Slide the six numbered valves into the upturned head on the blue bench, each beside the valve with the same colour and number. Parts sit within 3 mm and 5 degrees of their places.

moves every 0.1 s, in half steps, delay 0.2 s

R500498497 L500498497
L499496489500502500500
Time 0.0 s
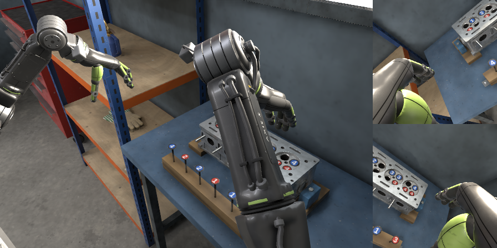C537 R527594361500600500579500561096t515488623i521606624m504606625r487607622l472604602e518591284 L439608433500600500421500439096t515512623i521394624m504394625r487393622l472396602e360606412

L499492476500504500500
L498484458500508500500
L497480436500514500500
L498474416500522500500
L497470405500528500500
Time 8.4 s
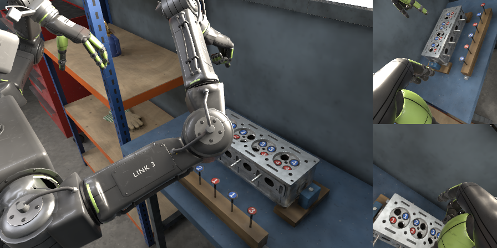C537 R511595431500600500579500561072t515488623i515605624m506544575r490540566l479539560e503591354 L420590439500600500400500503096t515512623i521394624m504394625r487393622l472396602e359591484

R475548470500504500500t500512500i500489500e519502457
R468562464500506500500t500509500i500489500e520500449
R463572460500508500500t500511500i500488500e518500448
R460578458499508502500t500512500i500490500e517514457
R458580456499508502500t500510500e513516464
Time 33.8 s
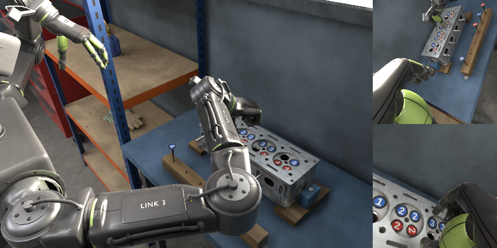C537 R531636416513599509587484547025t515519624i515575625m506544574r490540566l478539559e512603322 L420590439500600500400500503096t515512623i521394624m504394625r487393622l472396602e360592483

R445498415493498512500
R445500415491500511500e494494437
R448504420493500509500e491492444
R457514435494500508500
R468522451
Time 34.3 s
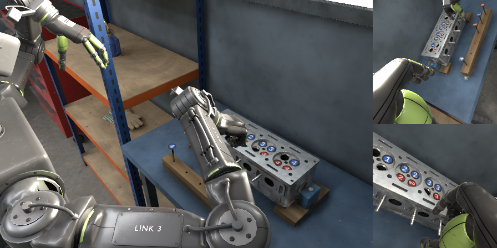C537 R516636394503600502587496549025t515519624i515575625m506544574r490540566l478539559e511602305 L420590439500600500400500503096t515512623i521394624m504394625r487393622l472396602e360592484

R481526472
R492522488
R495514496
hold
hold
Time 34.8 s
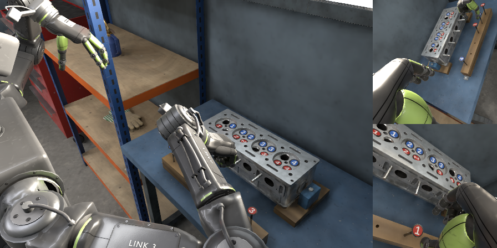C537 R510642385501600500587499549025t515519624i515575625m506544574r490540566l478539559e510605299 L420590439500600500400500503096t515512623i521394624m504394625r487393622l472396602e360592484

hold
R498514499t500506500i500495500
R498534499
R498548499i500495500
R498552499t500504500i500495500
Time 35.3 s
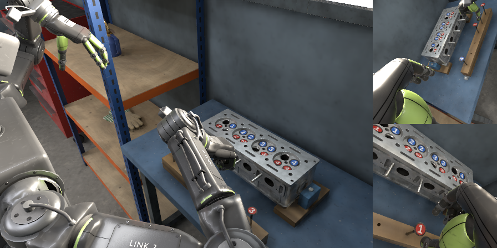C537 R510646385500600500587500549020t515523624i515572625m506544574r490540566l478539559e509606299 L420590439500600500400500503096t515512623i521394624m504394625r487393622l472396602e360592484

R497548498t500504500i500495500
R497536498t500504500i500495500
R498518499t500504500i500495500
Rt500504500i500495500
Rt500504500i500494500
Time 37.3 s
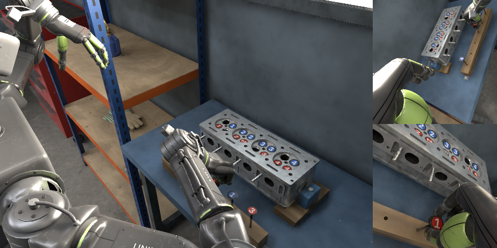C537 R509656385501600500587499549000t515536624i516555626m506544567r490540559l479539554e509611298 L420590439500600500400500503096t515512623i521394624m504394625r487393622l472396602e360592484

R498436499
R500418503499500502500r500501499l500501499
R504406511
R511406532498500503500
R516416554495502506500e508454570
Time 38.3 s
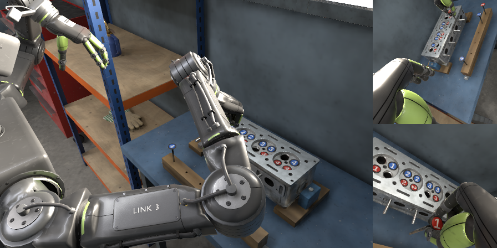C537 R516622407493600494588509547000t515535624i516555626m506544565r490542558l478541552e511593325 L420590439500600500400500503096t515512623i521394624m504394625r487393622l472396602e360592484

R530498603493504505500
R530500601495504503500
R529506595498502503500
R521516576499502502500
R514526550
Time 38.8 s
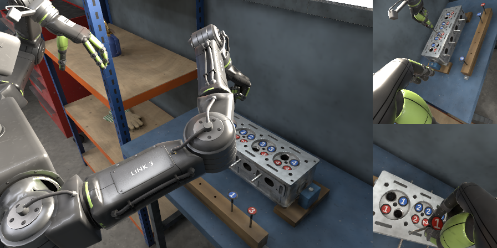C537 R524622435486598488588518543000t515535624i516555626m506544565r490542558l478541552e501590356 L420590439500600500400500503096t515512623i521394624m504394625r487393622l472396602e360592483

R505532522
R500530503501500498500
R499520494
hold
R500502497
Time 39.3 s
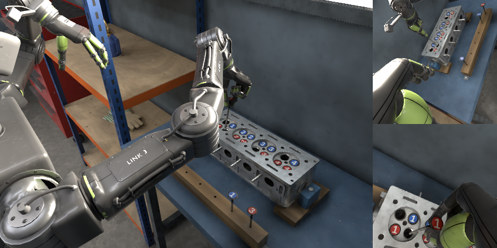C537 R526630442486598487589518543000t515535624i516555626m506544565r490542558l478541552e498594363 L420590439500600500400500503096t515512623i521394624m504394625r487393622l472396602e360591483

hold
R500498497
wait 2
Rt502508498r500501499
R501498496
R501500496502500501500
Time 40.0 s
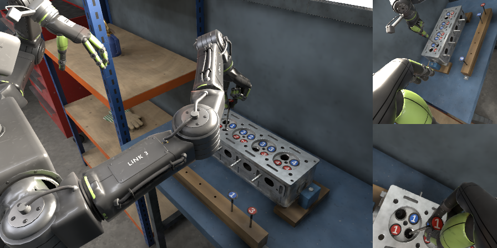C537 R526630442486598487589518543000t515535624i516555626m506544565r490542558l478541552e498594363 L420590439500600500400500503096t515512623i521394624m504394625r487393622l472396602e360592483

R501504496
R499508494
R499508494
R498506496
R497504498
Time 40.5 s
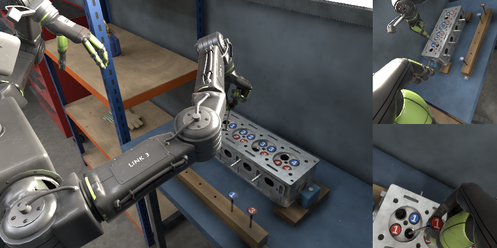C537 R526632442486598488589518543000t515535624i516555626m506544565r490542557l478541552e499595362 L420590439500600500400500503096t515512623i521394624m504394625r487393622l472396602e360592483

R498504496
hold
R500502497
hold
R498500496
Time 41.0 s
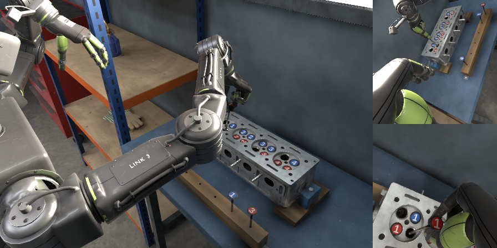C537 R526633441486598488589518543000t515535624i516555626m506544565r490542557l478541552e499596362 L420590439500600500400500503096t515512623i521394624m504394625r487393622l472396602e360592484

R498500496
R498502496
hold
R500500497
R500500497
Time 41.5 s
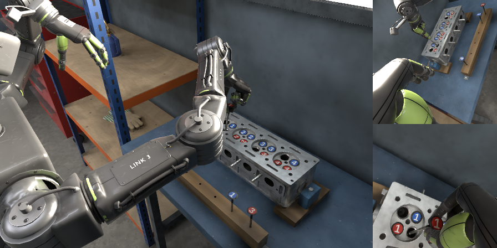C537 R525634441486598488589518543000t515535624i516555626m506544565r490542557l478541552e499596361 L420590439500600500400500503096t515512623i521394624m504394625r487393622l472396602e360592484

hold
hold
R497508495
R495520493
R496530492
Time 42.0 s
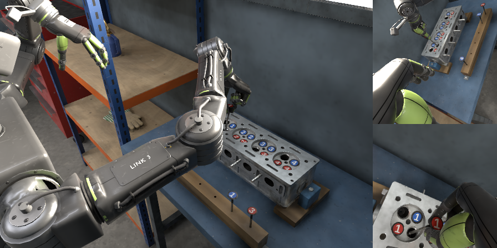C537 R525635441486598488589518543000t515535624i516555626m506544565r490542557l478541552e500597361 L420590439500600500400500503096t515512623i521394624m504394625r487393622l472396602e360592484

R496536492e507514488
R493538492
R492534491
R493528492
R497520495
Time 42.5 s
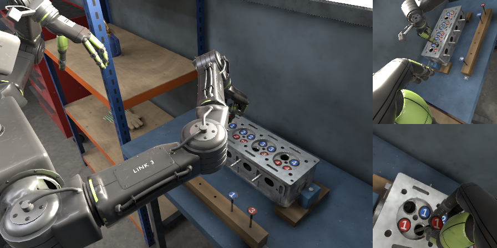C537 R524645440486598488589518543000t515535624i516555626m506544565r490542557l478541552e502602358 L420590439500600500400500503096t515512623i521394624m504394625r487393622l472396602e360591484

R498510496
R498502496
hold
hold
Rt501506498i501494498
Rt500502500i500498500
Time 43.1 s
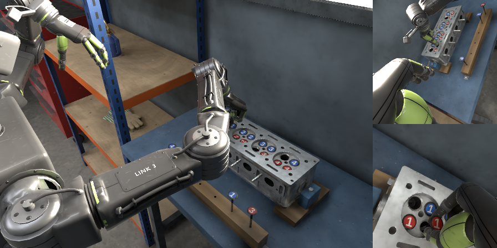C537 R523648439486598488589518543000t515535624i516555626m506544565r490542557l478541552e502603358 L420590439500600500400500503096t515512623i521394624m504394625r487393622l472396602e360591484

Rt500499500i500501500
Rt500497500i500503500
Rt500496499i499504499
Rt500486500i499516499m500499503r500500503l500500502
Rt500488500i499514499m500498504r500499504l500500503
Rt500492500i499510500m500500507l500499504
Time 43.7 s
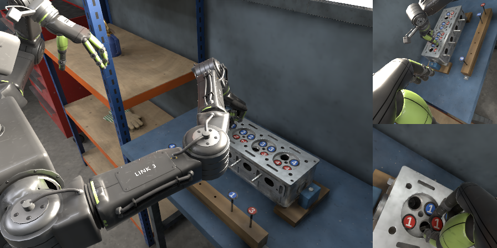C537 R523648439486598488589518543005t515531624i516559625m506544565r490542557l478541552e502603358 L420590439500600500400500503096t515512623i521394624m504394625r487393622l472396602e360591484

Rt500499500i500502500m500500505r500497504l501498505
Rt500502500m500501504r500498504l501498503
Ri500499500l501499503
Rm500500502r500500502
Rr500500502
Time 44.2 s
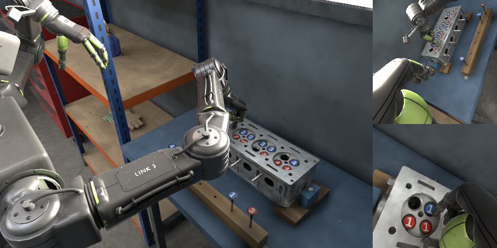C537 R523648439486598488589518543020t515522624i515571625m506543572r490539564l479539558e502603358 L420590439500600500400500503096t515512623i521394624m504394625r487393622l472396602e360591484

Rm500500501r500501501
Rr500501501
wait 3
R503484500t500495500i500505500
R500470500501500498500
R479460491502498497500t500495500
R452460480505498497500
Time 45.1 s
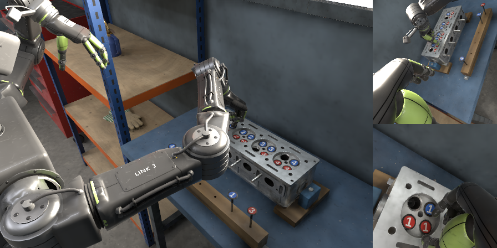C537 R524646440486598488589518543022t515521624i515573625m506543574r490540566l479539559e502602358 L420590439500600500400500503096t515512623i521394624m504394625r487393622l472396602e360591484

R425472468508498493500e516488467
R407490459507496491500e517496463
R398498454507496491500e512498472
R397498456509496492500e509500479
R397500456508496493500e502500494
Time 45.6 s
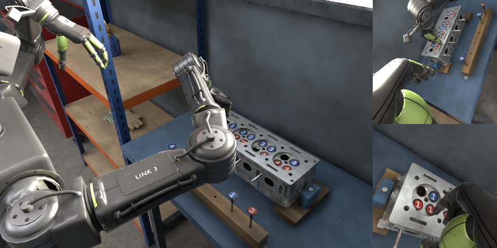C537 R506640433493600494588509546027t515517624i515576625m506543574r490540566l479539559e506599350 L420590439500600500400500503096t515512623i521394624m504394625r487393622l472396602e360592483

R401502457505496494500e498500506
R418512462504498495500e494504513
R437520473502498497500e493498515
R464526484e495492509
R483524492e496490505
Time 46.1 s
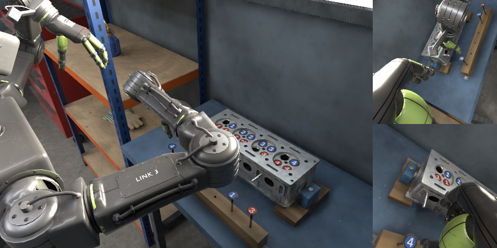C537 R481642423500600500587500549027t515517624i515576625m506543574r490540566l479539559e506599350 L420590439500600500400500503096t515512623i521394624m504394625r487393622l472396602e360592484

R494516495
hold
hold
hold
R503510500t500505500i500495500
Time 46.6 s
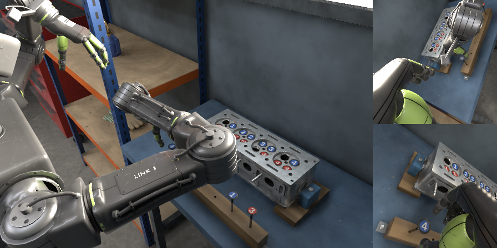C537 R478646422500600500587500549027t515517624i515576625m506543574r490540566l479539559e505598351 L420590439500600500400500503096t515512623i521394624m504394625r487393622l472396602e360592483

R504524501
R503534500t500505500
R501538498t500504500i500495500
R500534497t500504500
R500524497t500504500i500495500
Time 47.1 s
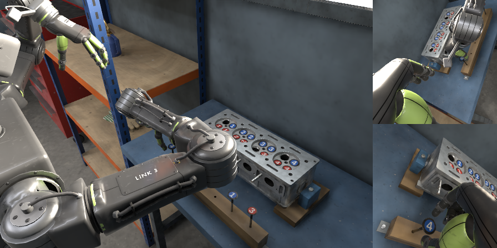C537 R479653423500600500587500549019t515523624i515571625m506543574r490540566l479539559e505603351 L420590439500600500400500503096t515512623i521394624m504394625r487393622l472396602e360592483

R500512497t500504500i500495500
Rt500504500i500495500
Rt500504500i500495500
R500498497t500504500i500495500
Rt500504500i501495500
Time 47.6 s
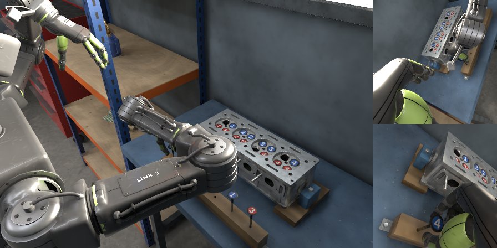C537 R479657423500600500587500549010t515529624i515563625m506543574r490540566l479539559e505605351 L420590439500600500400500503096t515512623i521394624m504394625r487393622l472396602e360592483

Rt500504500i501495500
Rt500504500i501495500
Rt499504500i500495500
Rt500502499i500498499
Rt501506498i501494497m500500498r500500498l500500499
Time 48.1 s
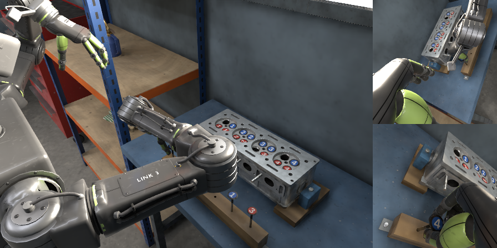C537 R479657423500600500587500549003t515533625i516558626m506543574r490540566l479539559e505605351 L420590439500600500400500503096t515512623i521394624m504394625r487393622l472396602e360592483

Rt501508497i501493497m500500497r500500497l500500497
Rm500500497
Rm500500497r500500497
Rm500500497r500500497l501501498
R500496497m500500497l501501498
R500484497m500500497r500500497l501501498
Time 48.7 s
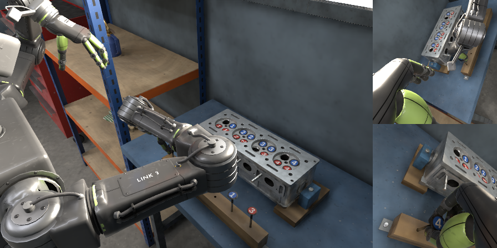C537 R479657423500600500587500549000t515536623i516555625m506543570r490540562l479539556e505605351 L420590439500600500400500503096t515512623i521394624m504394625r487393622l472396602e360592483

R500468497m500500497l500500498
R500452497e501466496
R500438497m500501497r499501498l500501498
R504420498
R512410494
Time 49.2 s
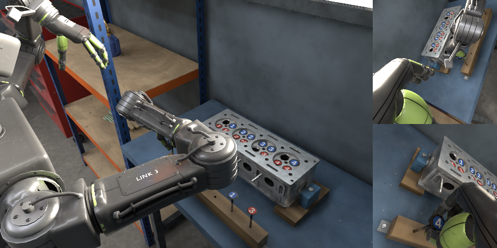C537 R479649423500600500587500549000t515536623i516555625m507544566r491540559l479540553e505599351 L420590439500600500400500503096t515512623i521394624m504394625r487393622l472396602e360592483

R530408488501502498500
R552416483504502495500
R576438476504502495500
R591460470504504495500e518488433
R596480469507504495500
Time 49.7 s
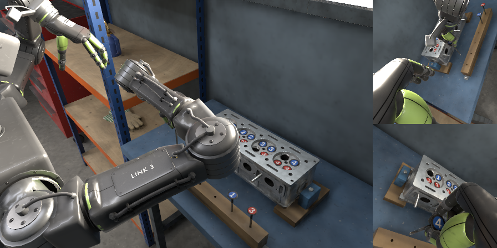C537 R487627420502600502587497548000t515536623i516555625m507545564r490541558l479541552e507589342 L420590439500600500400500503096t515512623i521394624m504394625r487393622l472396602e360592483

R599492469507504495500
R601498470505504494500
R601498470506504492500
R599498469506504492500
R600496468505504494500e503510451
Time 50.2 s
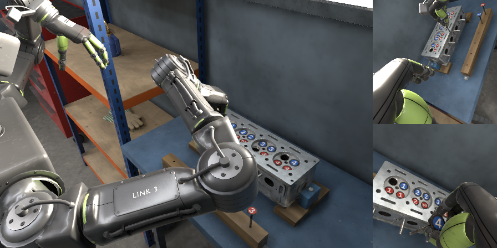C537 R514623413507600506589491545000t515536623i516555625m507545564r490541558l479541552e511592324 L420590439500600500400500503096t515512623i521394624m504394625r487393622l472396602e360592484

R599496469505504494500e501506457
R599498469505504494500
R598502471505502494500
R592506474505502494500
R575514480
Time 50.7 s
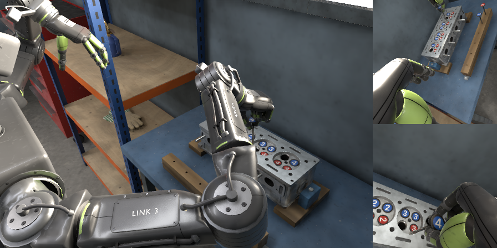C537 R539623405512599509590485542000t515536623i516555625m507545564r490541558l479541552e511595315 L420590439500600500400500503096t515512623i521394624m504394625r487393622l472396602e360592483

R553522488502502497500
R527526496
R510526500
R502516501
R499506502
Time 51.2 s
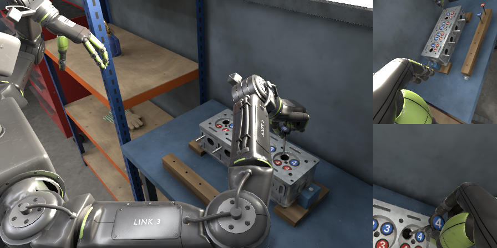C537 R558629401515598512590481540000t515536623i516555625m507545564r490541558l479541552e511600311 L420590439500600500400500503096t515512623i521394624m504394625r487393622l472396602e360592484

R497500500
hold
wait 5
R498498499
R498500499502500497500
R501502498
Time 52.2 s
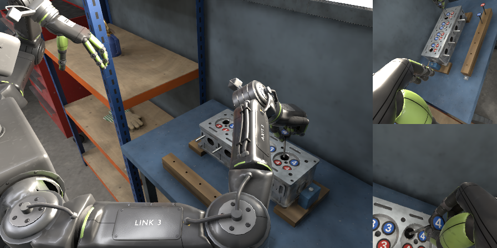C537 R558631402516598512590481540000t515536623i516555625m507545564r490541558l479541552e512601312 L420590439500600500400500503096t515512623i521394624m504394625r487393622l472396602e360592484

R501504498t501504500i501495499r500501500
R500506500
R500506500e500496503
R498504499
R498502499
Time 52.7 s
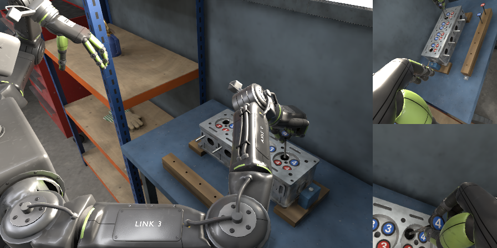C537 R558632402517598513589479540000t515535624i517555625m507545564r490542558l479541552e512601311 L420590439500600500400500503096t515512623i521394624m504394625r487393622l472396602e360592484

hold
R498500499
R498502499
R498498499
hold
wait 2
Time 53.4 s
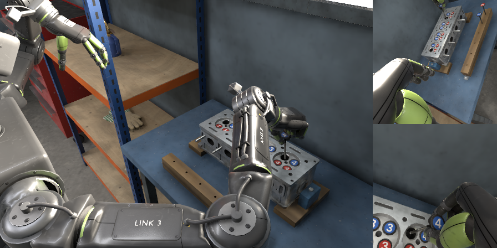C537 R558633402517598513589479540000t515535624i517555625m507545564r490542558l479541552e512601311 L420590439500600500400500503096t515512623i521394624m504394625r487393622l472396602e360592484

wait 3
R498494499
R497490498
R498488499499500502500
R498492499498500503500
R498496499
R500502500
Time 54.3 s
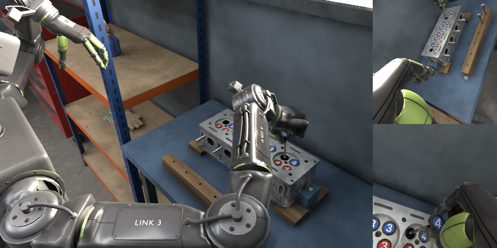C537 R558632402516598512590481540000t515535624i517555625m507545564r490542558l479541552e512601312 L420590439500600500400500503096t515512623i521394624m504394625r487393622l472396602e360592484

R500504500t502506498
hold
R498500499
R498500499
R498502499
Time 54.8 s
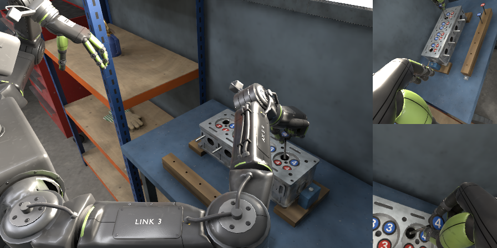C537 R559633402515598512590481540000t516536624i517555625m507545564r490542558l479541552e512601312 L420590439500600500400500503096t515512623i521394624m504394625r487393622l472396602e360592484

hold
R498500499
R498500499
R498502499
R498502499
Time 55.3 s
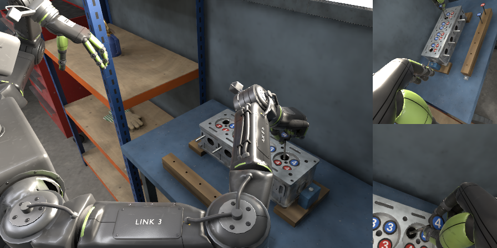C537 R559634402515598512590481540000t517536624i517555625m507545564r490542558l479541552e512601312 L420590439500600500400500503096t515512623i521394624m504394625r487393622l472396602e360592484

Rt499505499
hold
hold
R501508498
R504520501
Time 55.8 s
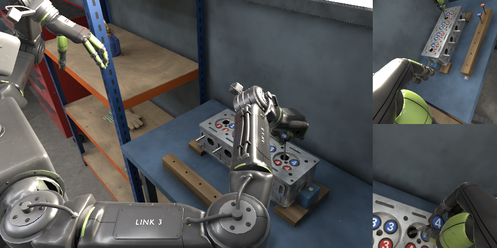C537 R559634402515598512590481540000t515535624i517555625m507545564r490542558l479541552e512602312 L420590439500600500400500503096t515512623i521394624m504394625r487393622l472396602e360592484

R505528504
R503532505
R503536502
R504536501
R504528501
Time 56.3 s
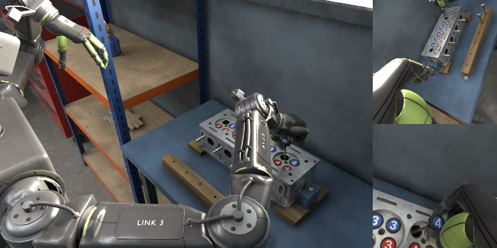C537 R560642403515598511590481540000t515535624i517555625m507545564r490542558l479541552e512605313 L420590439500600500400500503096t515512623i521394624m504394625r487393622l472396602e360592484

R504520501t502505498
R500508500
hold
R498498499
hold
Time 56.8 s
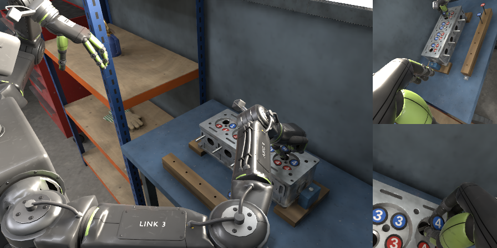C537 R561648404515598512590481540000t516536623i517555625m507545564r490542558l479541552e512608313 L420590439500600500400500503096t515512623i521394624m504394625r487393622l472396602e360592484

Rt500504500i500496499
Rt500501500i500499500
Rt500499500i500501500
Rt500497500i500503500
Rt500496500i499505500
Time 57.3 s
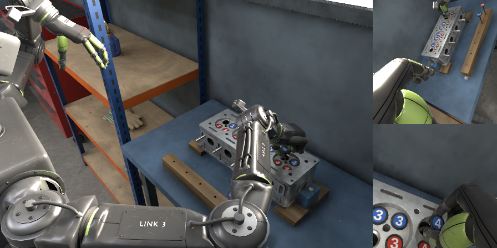C537 R561648404515598512590481540001t516534624i516556625m507545564r490542558l479541552e512608313 L420590439500600500400500503096t515512623i521394624m504394625r487393622l472396602e360592484

Rt500486500i499516500m500501503r500500502l500499503
Rt499488500i499514500m500501504
Ri499509500m500499506r500499506
Rt499498500m500500504l500500502
Rt500501500m500499505r500500503
